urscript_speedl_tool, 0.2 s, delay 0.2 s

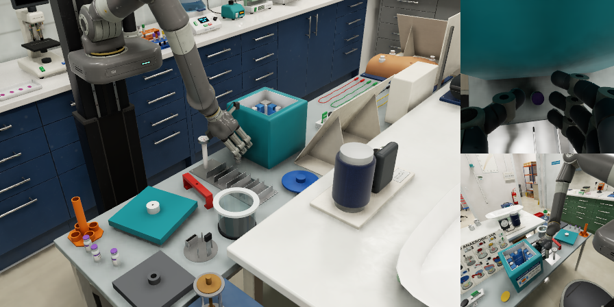R -10 796 1363, 39 88 26, 60 -3 -80, 32, tips 0 -29 176, 30 26 178, 0 26 178, -30 27 178. Camera 868, -2 52 86, 100 4 0

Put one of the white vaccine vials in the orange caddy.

speedl(in_tool([-0.007, 0.001, 0.016, 0.00, 0.00, 0.00]), a=5)
rq_move(221)
set_thumb([0.000, 0.000, 0.000])
set_index([0.000, -0.007, 0.000])
set_middle([0.000, -0.003, 0.000])
set_ring([0.000, -0.002, 0.000])
